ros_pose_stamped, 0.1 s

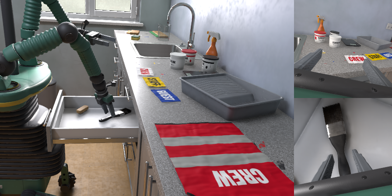R 522 78 40, 27 27 -93, 70 -71 0, 50. L 509 278 422, 95 -29 -12, -30 -95 -5, 110. Base. Camera 578 -1413 752, 10 92 -38, 99 -8 7
right_pose: {position: {x: 0.5217, y: 0.0782, z: 0.0396}, orientation: {x: -0.908, y: -0.373, z: -0.177, w: 0.074}}
right_gripper: {position: 0.0503}
left_pose: {position: {x: 0.5087, y: 0.2782, z: 0.4221}, orientation: {x: 0.738, y: -0.130, z: 0.657, w: 0.081}}
left_gripper: {position: 0.1100}
base: {forward: 0.0000, left: 0.0000, turn_left: 0.000}

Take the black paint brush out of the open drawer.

right_pose: {position: {x: 0.5217, y: 0.0800, z: 0.0351}, orientation: {x: -0.907, y: -0.374, z: -0.178, w: 0.074}}
left_pose: {position: {x: 0.5088, y: 0.2781, z: 0.4221}, orientation: {x: 0.737, y: -0.130, z: 0.658, w: 0.081}}
